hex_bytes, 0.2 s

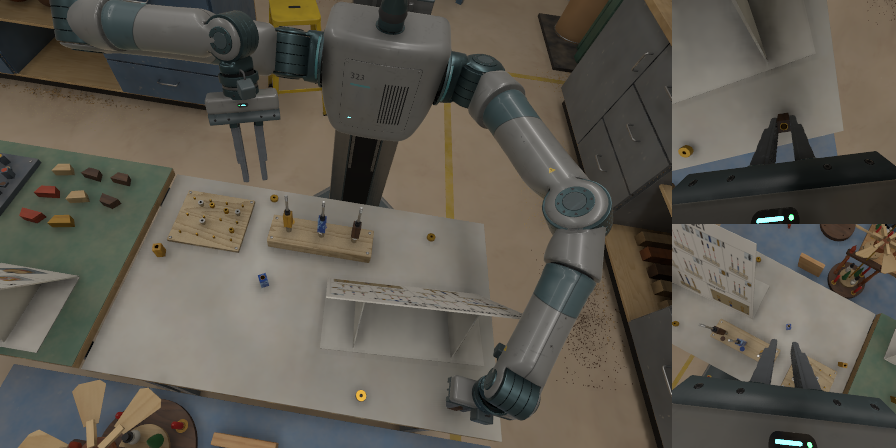R -130 596 480, 8 92 -38, -98 0 -20, 26. L 344 901 73, 0 100 0, 97 0 -26, 21. Base. Camera 1756, 6 85 52, 100 -7 0

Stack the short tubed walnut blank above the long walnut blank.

800800800800800800CC780B7FC787800800800FF0800800800
